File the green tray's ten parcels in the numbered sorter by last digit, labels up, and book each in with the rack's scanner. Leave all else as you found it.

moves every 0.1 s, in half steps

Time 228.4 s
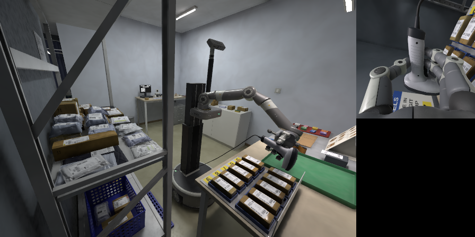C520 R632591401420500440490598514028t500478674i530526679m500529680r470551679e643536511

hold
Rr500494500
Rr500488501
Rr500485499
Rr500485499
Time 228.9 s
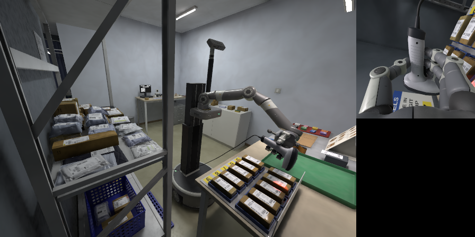C520 R632591401420500440490598514028t500478674i530526679m500529680r470543679e643536512

Rr500483497
Rr500484497
Rr500484497
hold
hold
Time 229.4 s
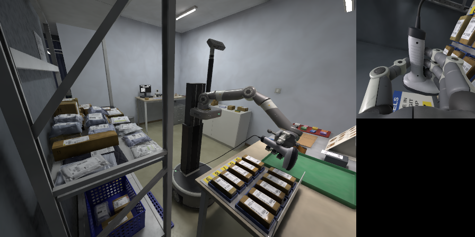C520 R632591401420500440490598514028t500478674i530526680m500528680r470538679e643536512

hold
Rr500514500
Rr500515501
Rr500517501
Rr500514499
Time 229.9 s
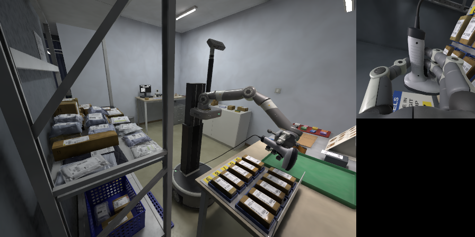C520 R632591401420500440490598514028t500478674i530526679m500529680r470552680e643536512

Rr500502499
Rr500496499
hold
hold
hold
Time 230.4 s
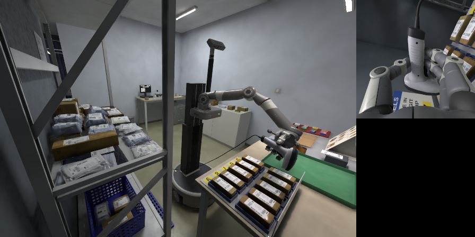C520 R632591401420500440490598514028t500478674i530526679m500529680r470552679e643536512

hold
R512500519
R527500541
R541498563
R548498575
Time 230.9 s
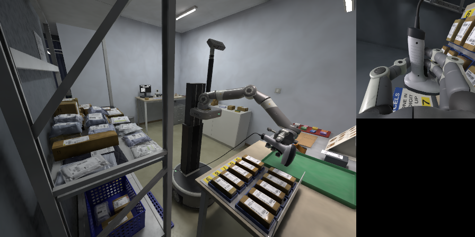C520 R639591411420500440490598514028t500478674i530526679m500529680r470552679e647533517

R552498578e526488543
R550498574e522490541
R536500558e520498531
R524500540498502501500e513502520
R510500518
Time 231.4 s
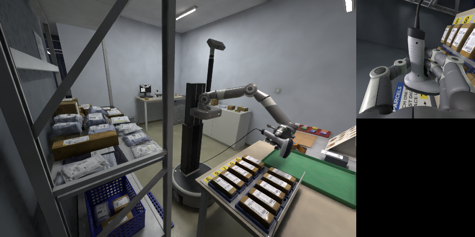C520 R649591427420500440489599513028t500478673i530526679m500529680r470552679e652531527

hold
R500498500
hold
hold
hold
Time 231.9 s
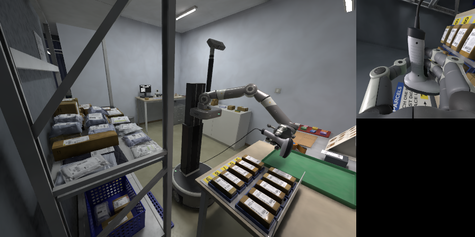C520 R649591427420499440489599513028t500478673i530526679m500529680r470552679e652531527

hold
Rr500485500
Rr500490502
Rr500485499
Rr500483498
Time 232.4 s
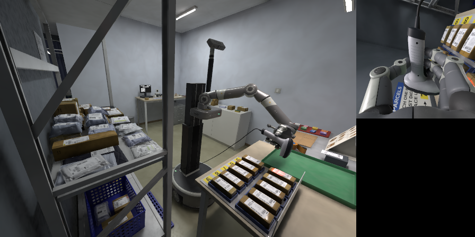C520 R649591427420499440489599513028t500478674i530526680m500529680r470542679e652531527

hold
Rr500489499
Rr500491499
hold
hold
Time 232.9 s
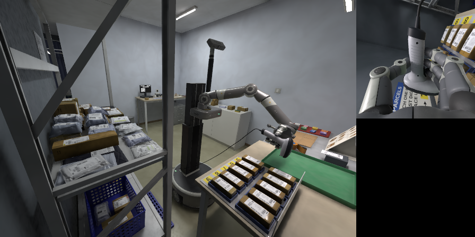C520 R649591427420499440489599513028t500478674i530526680m500529680r470539679e652531527

hold
Rr500513500
Rr500515500
Rr500516501
Rr500511500
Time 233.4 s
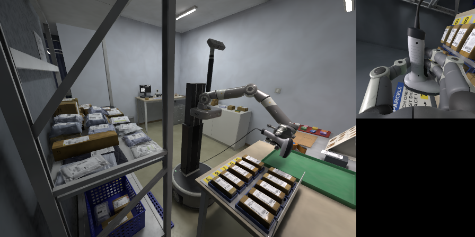C520 R649591427420499440489599513028t500478673i530526679m500529680r470554680e652531527

Rr500500499
Rr500495500
hold
hold
hold
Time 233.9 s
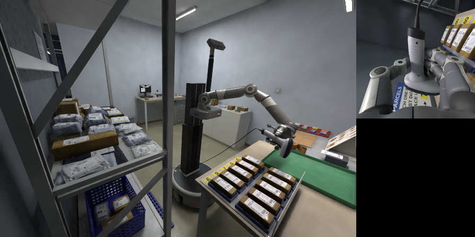C520 R649591427420499440489599513028t500478673i530526679m500529680r470551680e652531527

hold
hold
hold
R484498507500504500500
R463494516499508498500
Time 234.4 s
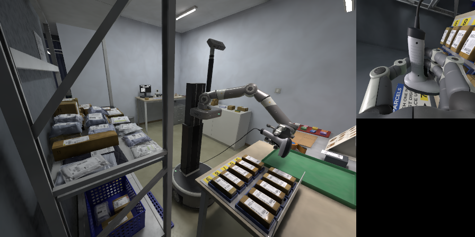C520 R647591428419500442490599514028t500478673i530526679m500529680r470551680e652531527

R441490526498516496500
R423490534498524495500
R414488538499532494500
R410486539499536492500
R408486538497540493500
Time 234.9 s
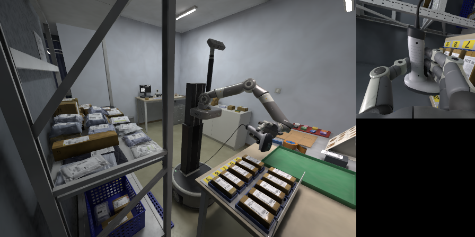C520 R624588439407504465499599513028t500478673i530526680m500529680r470551680e648521525

R408488538497542493500e469478470
R413490536496544491500
R415488535496546491500
R417488534496544491500
R419488534496544491500
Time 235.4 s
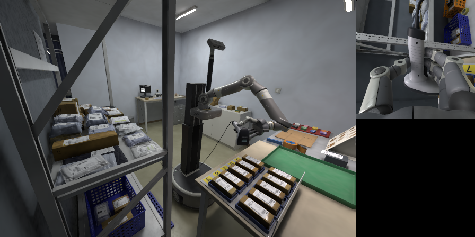C520 R603585448401511500511599508028t500478673i530526680m500529680r470551680e639515518

R419488534496546491500
R418488532498544490500
R418488532498544490500
R418488532497544493500
R418488532497544493500
